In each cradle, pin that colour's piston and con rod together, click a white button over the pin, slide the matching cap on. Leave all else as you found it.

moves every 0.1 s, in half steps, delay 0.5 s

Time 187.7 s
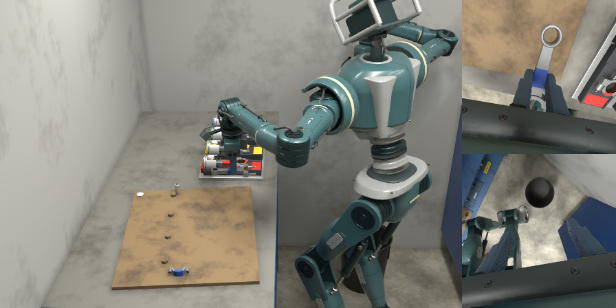C529 R626711792500600500572500569080e697676780 L489727642500600499505501600019e523673576

L518498639e435506641
L518496639502504499500e453508640
L518498639e468508642
L515498638e483504643
L515498638501502502500e497502639
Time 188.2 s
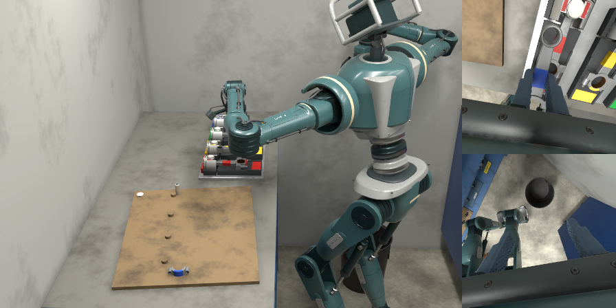C529 R626711792500600500572500569080e696676780 L493727678500600499506501600019e494678604

L515498638e509496639
Re500502500 L516500640502502501500
L515504638
L515508636502502499500
L512534615
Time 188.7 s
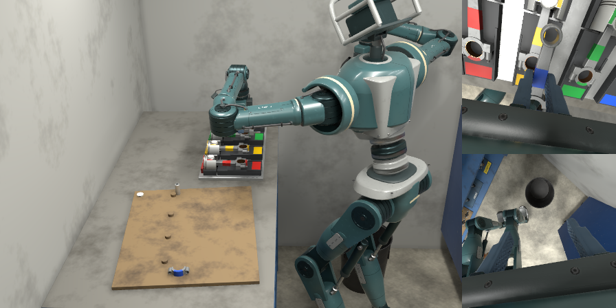C529 R626711792500600500572500569080e696676780 L497727714501600499508501600019e482680642

L507550592502502501500
L502556554
L498548520
L494528502
L495510497
